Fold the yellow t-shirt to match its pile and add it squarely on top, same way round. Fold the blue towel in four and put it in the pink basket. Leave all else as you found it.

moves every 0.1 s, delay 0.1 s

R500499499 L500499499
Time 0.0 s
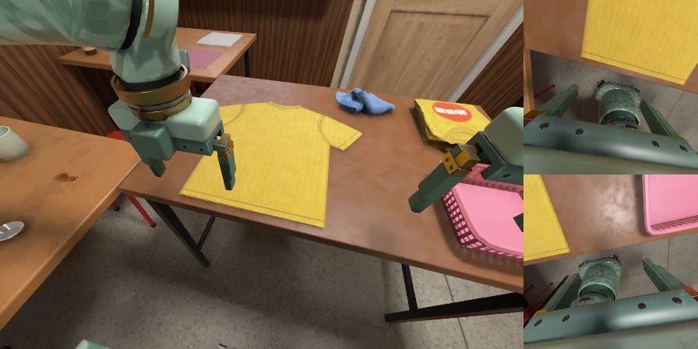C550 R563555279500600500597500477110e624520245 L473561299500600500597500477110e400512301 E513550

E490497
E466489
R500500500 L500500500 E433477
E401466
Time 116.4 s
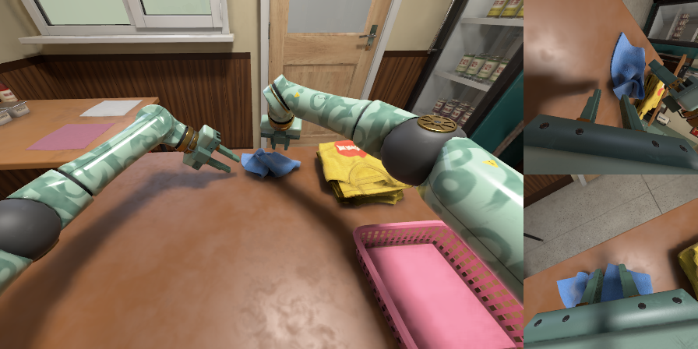C540 R515587389507589544599500484029e552537305 L481589365574565517563424514035e415558288 E494540

L502500501500499499500
hold
hold
R500499499500500500494
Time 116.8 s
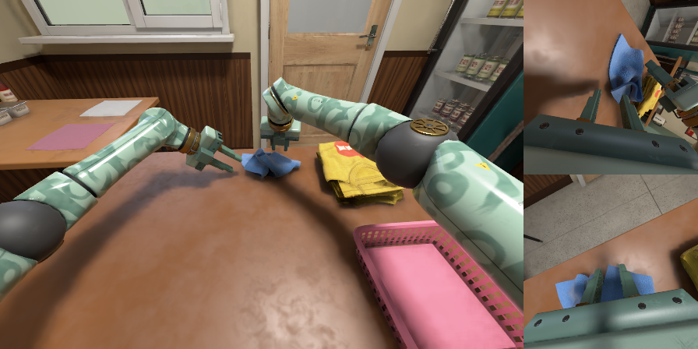C540 R515588390507589545599500484029e552538305 L481590366575564517563423515035e416558288 E494540

R498499498500499500500 L501500499
R497500498 L502502499
R497501498501498500500 L503503500
R497502497 L504503500
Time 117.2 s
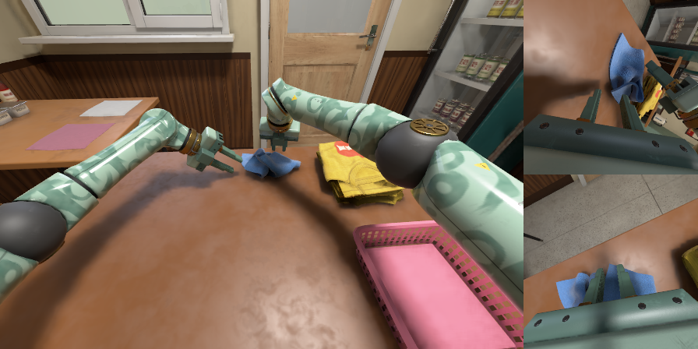C540 R514588389506589545599500486023e552538305 L482591366575564517563423515035e416559288 E494540

R497502498500498500500 L505502500
R496502498 L505501500
R497502498500498500500 L506501500
R499503498 L506500500
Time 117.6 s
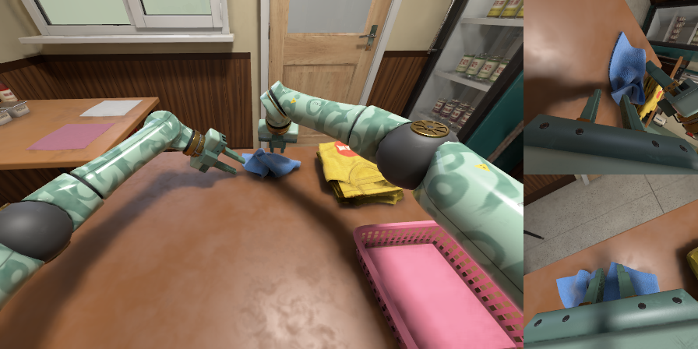C540 R512589389505589545599500489023e552538305 L484592366575564517563423515035e418559288 E494540

R500503498500499500500 L505499500
R499503499 L505499501
R499502499 L506499501
R500502499 L506499500501501500500
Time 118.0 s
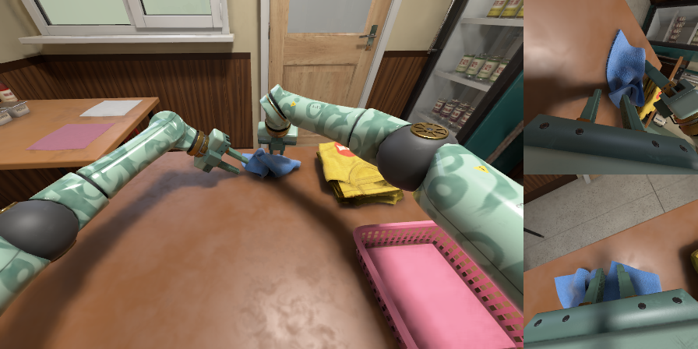C540 R512591388505589545599500489023e553539305 L487592366575564517563423515035e420559289 E494540

R501503499 L505499500
R500503499 L505499500500500500500
R500503499 L506499501
R500503499 L506499501
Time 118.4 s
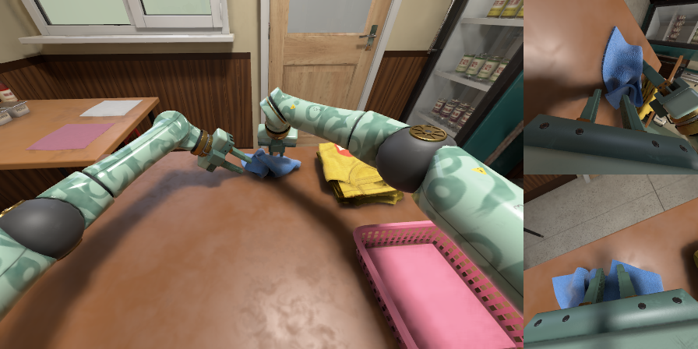C540 R512593388505589545599500489023e553540305 L489592367575564517563423514035e422559289 E494540

R500503499 L506499500
R500502499 L504499500
L502499500
hold
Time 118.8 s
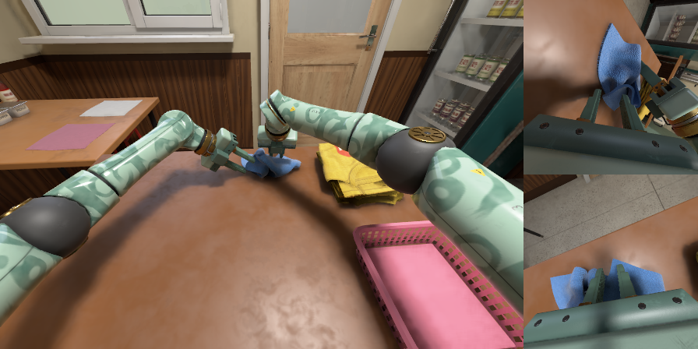C540 R512594388505589545599500489023e553541305 L491592367575564517563423514035e424559290 E494540

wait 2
R500497500 L501499499
R500495500
R501494499 L501500500
R503495499 L501499500
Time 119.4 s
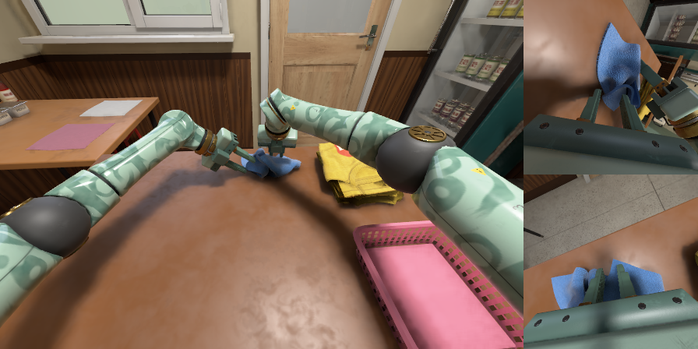C540 R512592388505589545599500489023e553540305 L491592367575564517563423514035e424559290 E494540

R505496500 L502499499
R506497500
R506498499 L501499500
R505499499 L501499500
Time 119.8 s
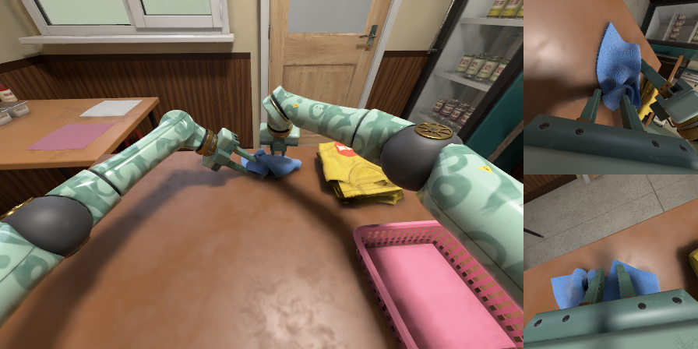C540 R514591388505589545599500489023e556539306 L492592367575564517563423514035e424558290 E494540

R504501499
R503502499 L501499499
R502504499
R501504499 L501499500
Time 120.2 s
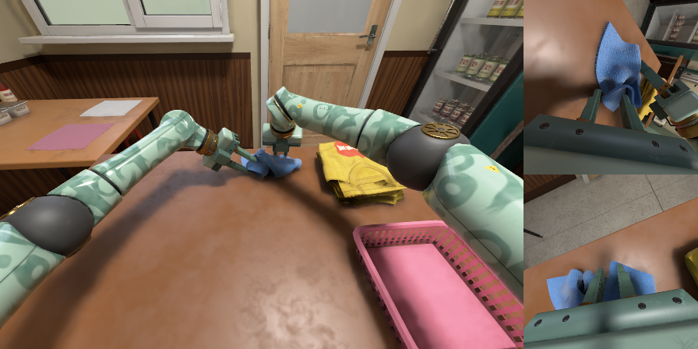C540 R516592388505589545599500489023e557540306 L492592367575564517563423514035e425558290 E494540

R500505499 L501499500
hold
hold
hold
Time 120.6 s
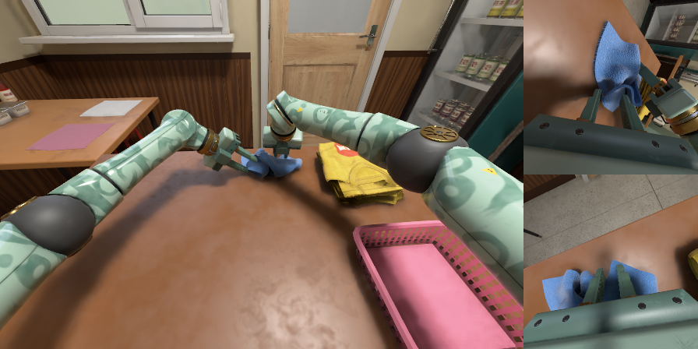C540 R516594388505589545599500489023e557540306 L492592368575564517563423514035e425558290 E494540

hold
R500500500
R500501500
R500501500500500501496
R500502501
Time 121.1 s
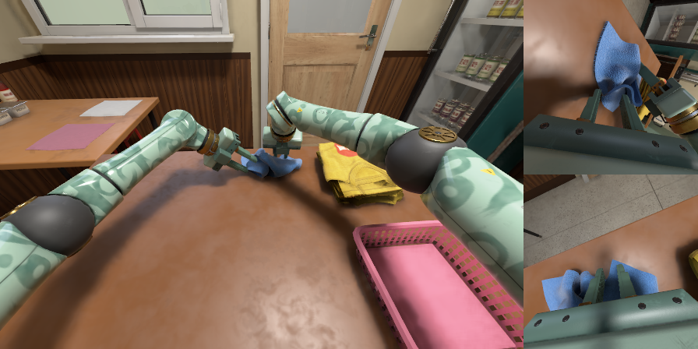C540 R516594389505589545599500490019e557541306 L492592368575564517563423514035e425558290 E494540

R500502501
R500502501
R500503501500499500496
hold
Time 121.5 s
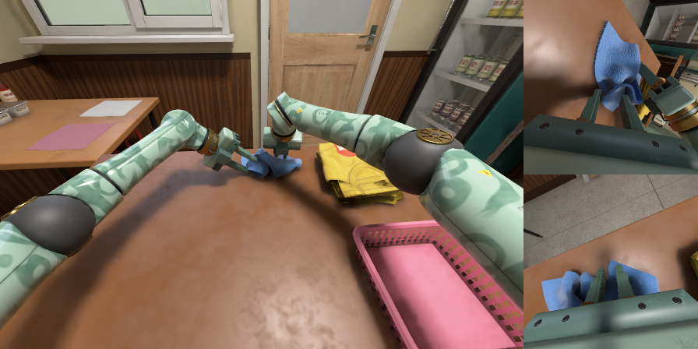C540 R516595389504589545599500490015e556541306 L492592368575564517563423514035e425558290 E494540

R500502500500500500500
hold
R500503500500500500495
hold
R500503500500500500495
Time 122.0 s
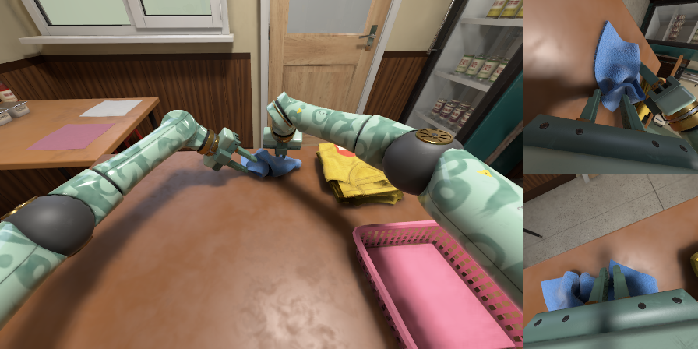C540 R516595389505589545599500490011e556541306 L492592368575564517563423514035e425558290 E494540

R500503500500500500495
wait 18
R500504500
hold
R500503500
hold
hold
hold
hold
hold
hold
hold
hold
hold
hold
hold
hold
R500504500
hold
R500503500
hold
hold
hold
hold
hold
hold
hold
hold
R500504500
hold
R500503500
hold
hold
hold
hold
hold
L500500500500500500490
hold
hold
hold
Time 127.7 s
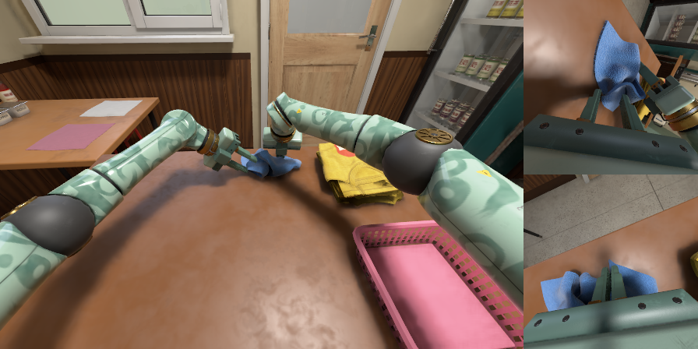C540 R516595389505589546599500490005e556541306 L492592368575564517563423514035e425558290 E494540

hold
hold
L500500500500500500490
hold
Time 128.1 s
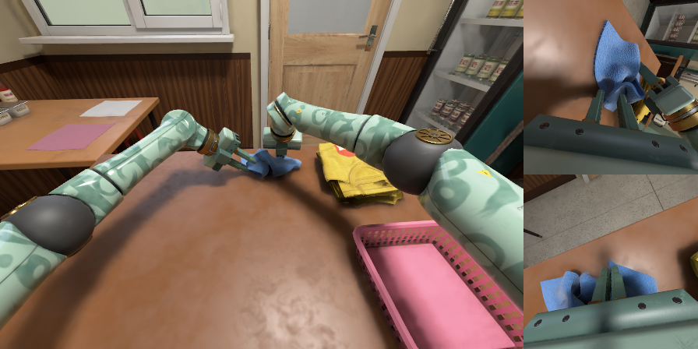C540 R516595389505589546599500490005e556541306 L492592368575564517563423514015e425558290 E494540

L500500500500500500493
L500500500500500500493
L500500500500500500495
hold
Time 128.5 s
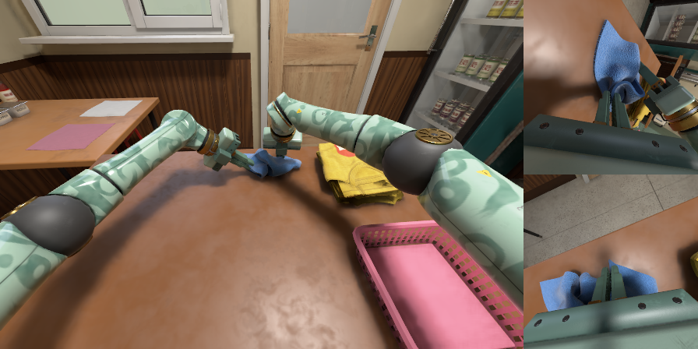C540 R516595389505589546599500490005e556541306 L492592368575564517563423514004e425558290 E494540

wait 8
R500499499499500501500 L497497499501501501500
R499495498 L495494498502502501500
R498491496 L494491497502503501500
R498488495 L494490496503504501500
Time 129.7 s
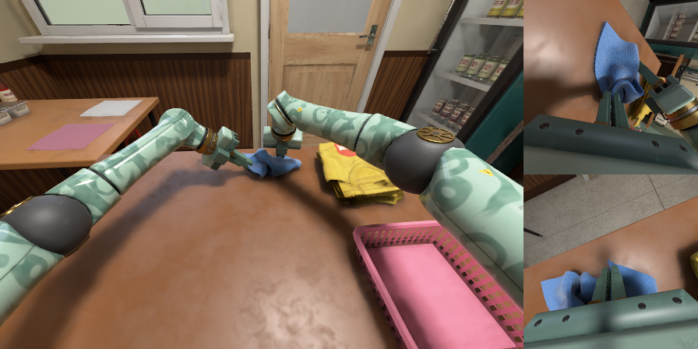C540 R515594388504589545599500490004e557540306 L491590367574565517564424511004e423558290 E494540

R498487495 L493490495503504502500
R498486495499499500500 L492490495503504502500
R498486494 L492488495504504502500
R497485493 L492487494504504502500
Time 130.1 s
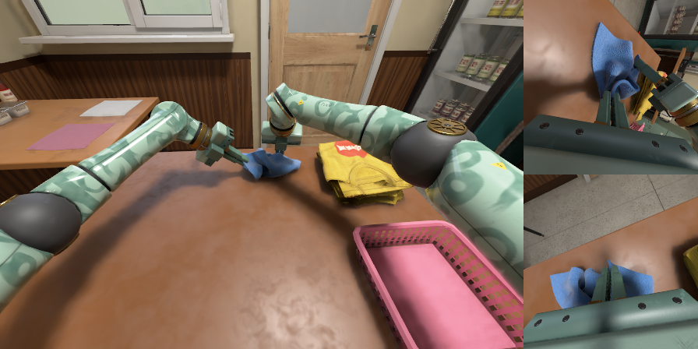C540 R515588387504590544600500491004e558536306 L488586366574566516566425504004e420556289 E494540

R497485492 L492487494504505502500
R498484492499500501500 L492487494504505502500
R498484491 L491487493504505502500
R496484490 L490485492504505502500e488492497
